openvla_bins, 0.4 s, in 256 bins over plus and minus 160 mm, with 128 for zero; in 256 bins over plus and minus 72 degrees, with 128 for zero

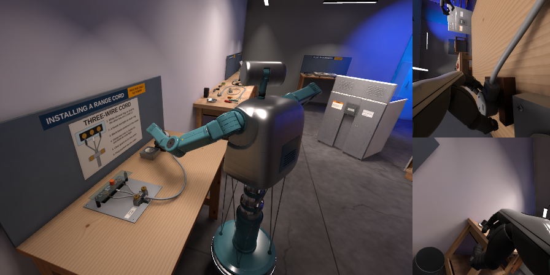R 417 -147 1656, -47 46 75, -37 -88 30, 18, tips 17 23 106, 17 70 108, 6 44 75. L -328 29 1423, -45 47 76, -75 27 -61, 72, tips 15 -4 124, 24 -90 126, 6 -90 126. Base. Camera 723, 4 -89 -45

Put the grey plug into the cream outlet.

128 128 128 128 128 128 49 128 128 128 128 128 128 128 128 128 128 128 128 128 128 128 166 128 124 128 128 131 128 128 132 128 128 128 128
